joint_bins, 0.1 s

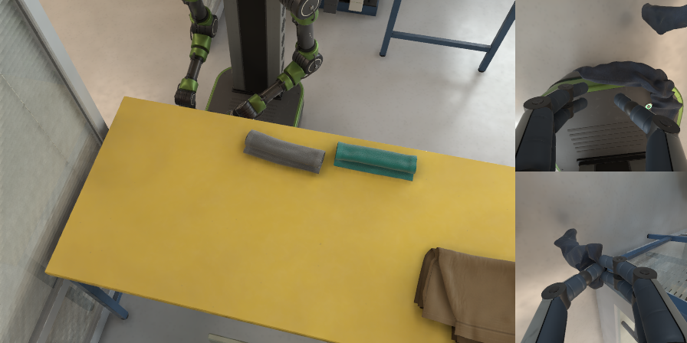R joints 2 -26 103 0 -82 -1, 345 -226 380, 57 0 -82, 82 -1 57, 0, tips 0 -7 145, 12 6 147, -12 6 147. L joints -40 -15 95 40 -66 102, 265 -18 373, 0 0 -100, -26 -97 0, 34, tips 0 26 145, 12 -25 147, -12 -25 146. Torso joints 328. Base. Camera 1448 435 2328, -45 -14 -88, -23 97 -3

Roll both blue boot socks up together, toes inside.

128 128 128 128 128 128 0 128 128 128 128 128 128 128 128 128 128 128 128 128 128 128 70 128 128 128 128 128 128 128 128 128 128 128 128 128
